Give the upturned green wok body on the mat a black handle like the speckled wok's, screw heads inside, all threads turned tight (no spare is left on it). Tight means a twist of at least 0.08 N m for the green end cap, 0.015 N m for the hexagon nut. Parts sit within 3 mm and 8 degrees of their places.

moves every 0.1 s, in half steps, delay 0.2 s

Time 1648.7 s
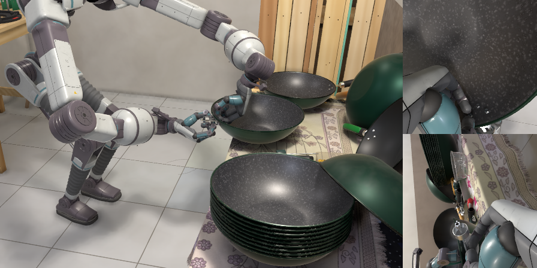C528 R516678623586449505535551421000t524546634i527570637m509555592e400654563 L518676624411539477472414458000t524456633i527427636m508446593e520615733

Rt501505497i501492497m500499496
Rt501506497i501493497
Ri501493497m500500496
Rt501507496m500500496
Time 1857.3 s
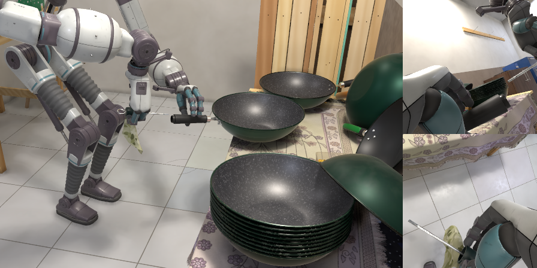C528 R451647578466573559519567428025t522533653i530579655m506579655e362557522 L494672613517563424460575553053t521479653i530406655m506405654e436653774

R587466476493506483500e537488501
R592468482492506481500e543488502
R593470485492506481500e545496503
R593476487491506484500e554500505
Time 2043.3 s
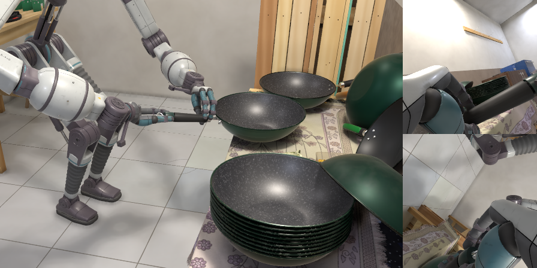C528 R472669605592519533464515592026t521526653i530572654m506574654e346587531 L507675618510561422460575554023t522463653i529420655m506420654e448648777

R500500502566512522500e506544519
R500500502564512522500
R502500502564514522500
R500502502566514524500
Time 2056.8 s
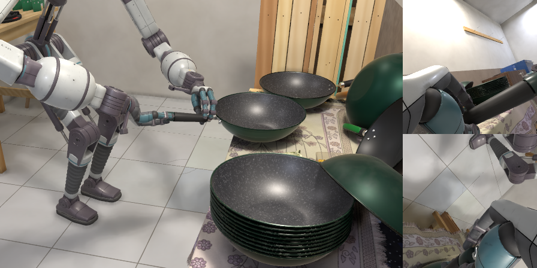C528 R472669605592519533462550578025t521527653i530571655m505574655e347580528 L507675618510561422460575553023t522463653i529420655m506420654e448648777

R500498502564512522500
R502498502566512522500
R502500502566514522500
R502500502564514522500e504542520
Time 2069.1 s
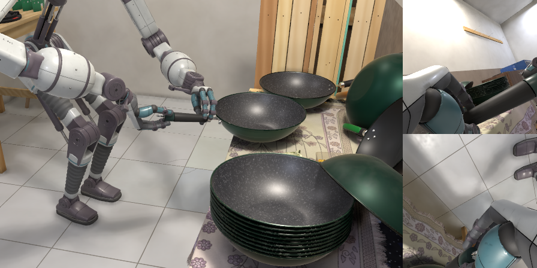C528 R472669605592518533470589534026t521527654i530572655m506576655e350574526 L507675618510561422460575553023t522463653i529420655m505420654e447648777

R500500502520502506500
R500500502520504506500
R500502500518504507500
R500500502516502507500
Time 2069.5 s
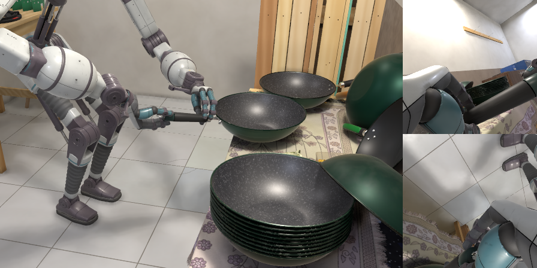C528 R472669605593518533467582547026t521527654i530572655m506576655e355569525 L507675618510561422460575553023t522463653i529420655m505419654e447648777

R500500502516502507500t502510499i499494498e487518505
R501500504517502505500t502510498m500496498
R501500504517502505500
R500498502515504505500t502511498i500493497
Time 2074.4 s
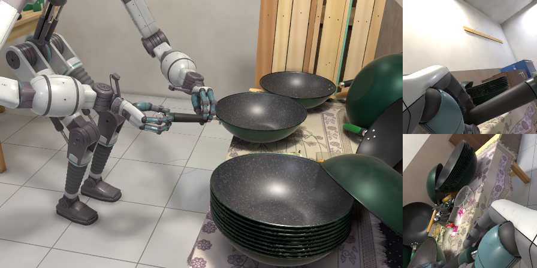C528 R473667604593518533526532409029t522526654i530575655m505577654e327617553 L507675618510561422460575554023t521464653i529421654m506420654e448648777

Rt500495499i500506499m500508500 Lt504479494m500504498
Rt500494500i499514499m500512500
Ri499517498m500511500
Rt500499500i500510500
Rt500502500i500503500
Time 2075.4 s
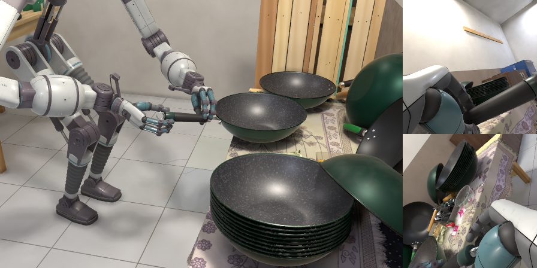C528 R473667605592518533526532409044t522526653i530590655m505591654e327617553 L507675618510561422460575553023t521463653i529420655m506419654e448648777

hold
R500498500463492487500e503508505
R500498500425486472500
R498498502412482467500e509518513
R499498504412482467500
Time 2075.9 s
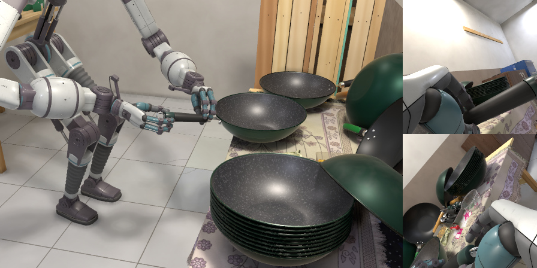C528 R473667605593519533534495406044t522526653i530590655m505591654e328619555 L507675618510561422460575553023t521463653i529420655m506419654e448648777

R499498504411482465500
R499500504411482465500e529500490
R499502504411480465500
R500502502412480467500
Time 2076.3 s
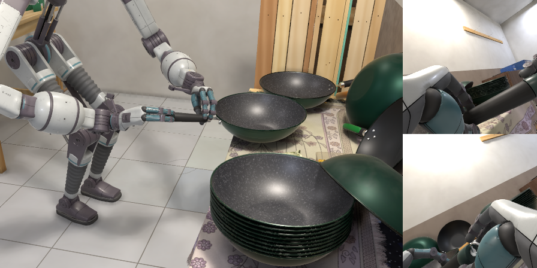C528 R472667605593518532536431437044t522526653i530590655m505591654e331620554 L507675618510561422460575553023t521463653i529420655m506419654e448648777

R498502502412480467500
R498500502412480467500e535474471
R498502500410480467500
R500502498410482467500
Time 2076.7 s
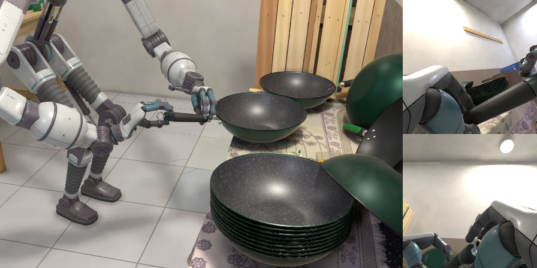C528 R472667606593518533522403490044t522526653i530590655m505591654e338617550 L507675618510561422460575553023t521463653i529420655m506419654e448648777

R500504500412480467500
R500504500412480469500e525450460
R500502498410480469500
R500502498410480469500
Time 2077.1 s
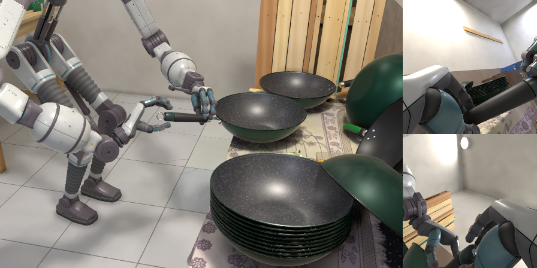C528 R472668606593517532496416555044t522526653i530590655m505591654e343609543 L507675618510561422460575553023t521463653i529420655m506419654e448648777

R499502496410480469500
R499502496410482469500
R499500496410482469500
R501500496410480469500
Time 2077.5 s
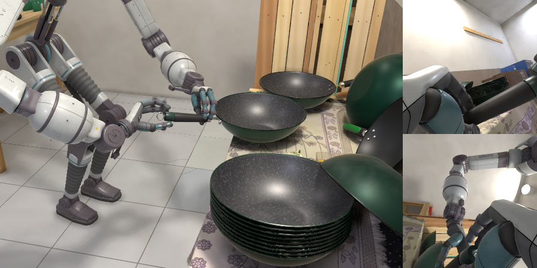C528 R472669606593517533473472592044t522526653i530590655m505591654e344597536 L507675618510561422460575553023t522463653i529420655m506419654e448648777

R501500496411482471500
R499500496417484472500e515434473
R500498498436486478500
R502498498456490486500
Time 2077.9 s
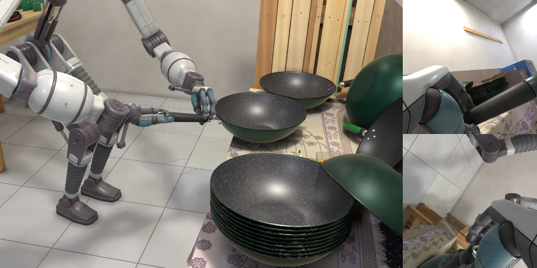C528 R472669605593517533463541583044t522526653i530590655m505591654e345584530 L507675618510561422460575553023t522463653i529420655m506419654e448648777

R500502498465494491500
R500502498468494492500
R500500498468494492500e522468489
R502502498470494492500
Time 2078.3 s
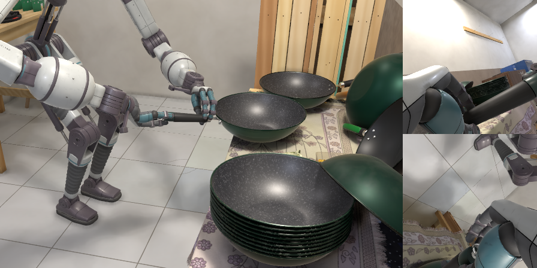C528 R472669605593518534464569563044t522526653i530590655m505591654e349576527 L507675618510561422460575553023t522463653i529420655m506419654e448648777

R500502498476496493500
R500500498480496494500e523474491
R500500498482496493500
R502500498483496495500
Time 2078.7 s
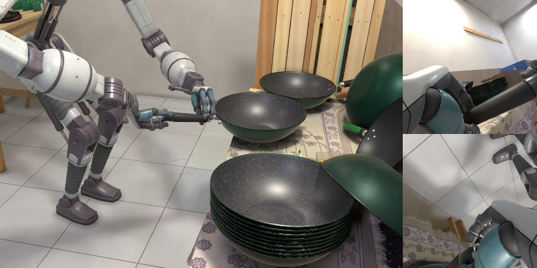C528 R472669605592518534466580550044t522526653i530590655m505591654e354570525 L507675618510561422460575553023t522463653i529420655m506419654e448648777

R502500498483498495500
R500502498482498493500
R500500498482498493500
R502500498482498493500
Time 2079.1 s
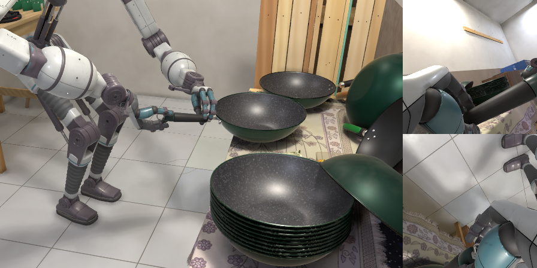C528 R472669605592518534469587539044t522526653i530590655m505591654e352572525 L507675618510561422460575553023t522463653i529420655m506419654e448648777

R502500498482498493500
R502500498484498493500
R500498498489498496500
hold
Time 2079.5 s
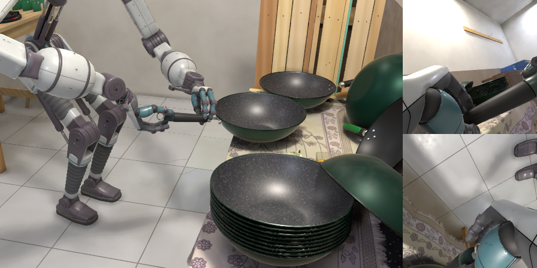C528 R472669604593518533473592527044t522526653i530590655m505591654e349576527 L507675618510561422460575553023t522463653i529420655m506419654e448648777

R500500500
hold
hold
hold
Rt499503500i500496500m501497500
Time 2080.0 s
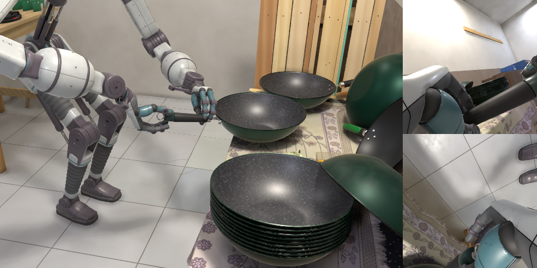C528 R472669604592518533473593525044t522526653i530590655m505591654e349577527 L507675618510561422460575553023t522463653i529420655m506419654e448648777

Rt499505500i500495500m501495500
Ri500495500
Rt500499500i500494500m500495500
Ri500495500m500495500
Ri500494500
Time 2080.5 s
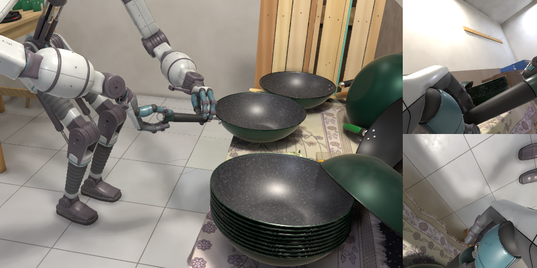C528 R472668604592518533473593525036t521529654i530584655m506585654e349577527 L507675618510561422460575554023t522463653i529421655m506420654e448648777

Ri500494500m500495500
Ri500494500m500495500
Ri500494500
Ri500494500m500495500
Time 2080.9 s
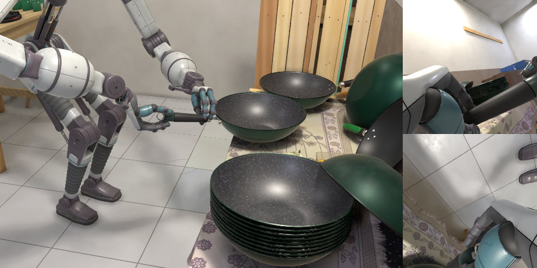C528 R472669604592518533473593525031t521526654i530577655m506579654e349577527 L507675618510561422460575553023t522463653i529420655m506420654e448648777

Ri500494500m500495500
Ri500499500
Rt500506499i500498499m500501500
Rt500511498i500496498m500500499
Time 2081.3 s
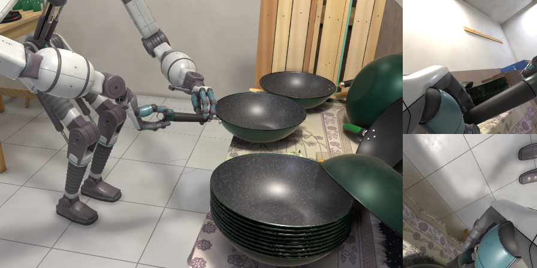C528 R472669604592518533473593525027t521526653i530572655m506576655e349577527 L507675618510561422460575553023t522463653i529420655m506419654e448648777

Rt501513498i500494498m500499499
Rt501511499i500493498m500497499
hold
Ri500492498m500496499
Rt500510498
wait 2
R500500502509502502500t501511498
R500502502515502505500
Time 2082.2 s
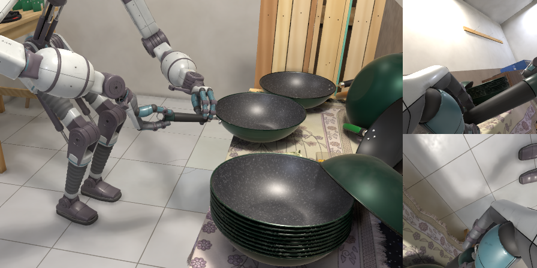C528 R472669604592518533473593525025t521528654i531572655m506576655e348577527 L507675618510561422460575553023t522463653i529420655m506419654e448648777

R500502500518502507500
R500500502520504508500
R500500502520504508500e527470491
R500500502518502507500
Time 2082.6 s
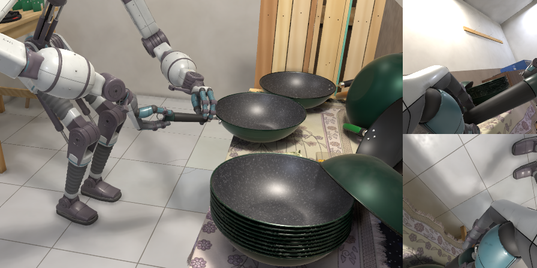C528 R472669604593518533470589535025t521528654i531571655m506576655e351573526 L507675618510561422460575553023t522463653i529420655m506419654e448648777

R502500500518502507500e525474493
R500502502518502507500
R500500502518504507500
R500500502518504507500
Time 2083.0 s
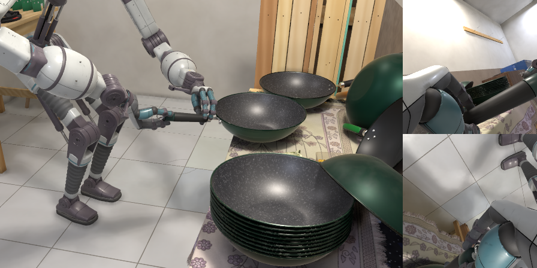C528 R472669605592518533466580549025t521528654i531571655m506576655e356568525 L507675618510561422460575553023t522463653i529420655m506419654e448648777

R500498502517502505500
R500498502515502505500
R500500502515502505500
R500500502517504505500
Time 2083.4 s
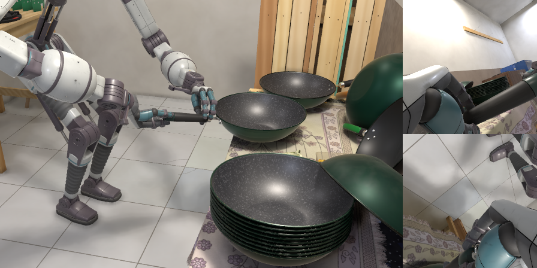C528 R472669605592518533464573558025t521528654i531571655m506576655e351573526 L507675618510561422460575553023t522463653i529420655m506419654e448648777

R500500502522504506500
R501500504533506512500
R501500504544508516500
R500498502555510520500
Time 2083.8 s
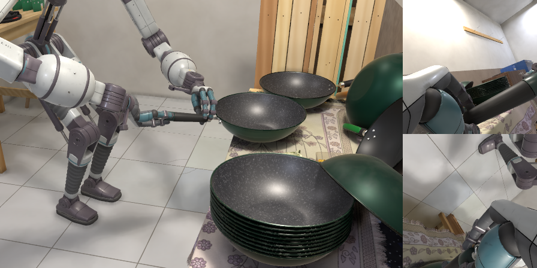C528 R472669605592519533462558572025t521528654i531571655m506576655e347579528 L507675618510561422460575553023t522463653i529420655m506419654e448648777

R502498502561512520500
R502498502564514522500e497542517
R502500502564514522500
R502500502564512522500
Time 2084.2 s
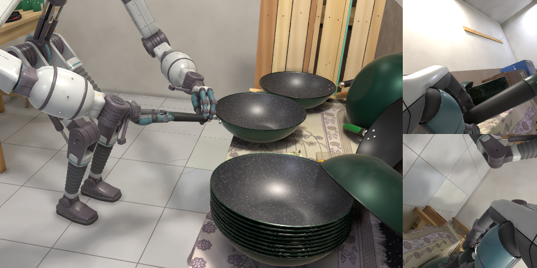C528 R472669605592519533463522590025t521528654i531572655m506576655e344588532 L507675618510561422460575553023t522463653i529420655m506419654e448648777

R502500502566512522500
R502500502566512522500
R500500502564514522500
R500500502564514524500
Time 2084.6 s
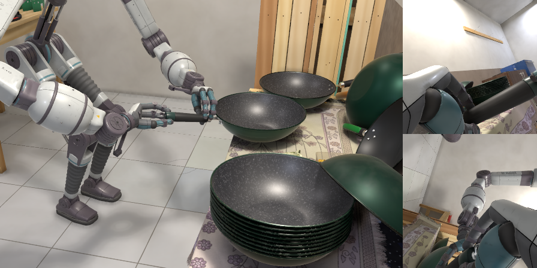C528 R472668605592518534472471592025t521528653i531572655m506576655e344597536 L507675618510561422460575553023t522462653i529419655m506419654e448648777

R501500504566512524500e500540522
R502500502564512522500t503511498i499493497m500496498
R503500504564514522500
R501502504564514524500
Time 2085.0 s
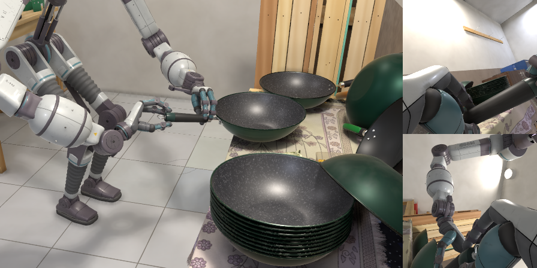C528 R472668606592518534489428569025t521528653i531572655m506576655e344605541 L507675618510561422460575553023t522462653i529419655m506419654e448648777

R501500504566512524500
R501500504566512524500
R501500504564514524500e486528523
R501502504564514522500
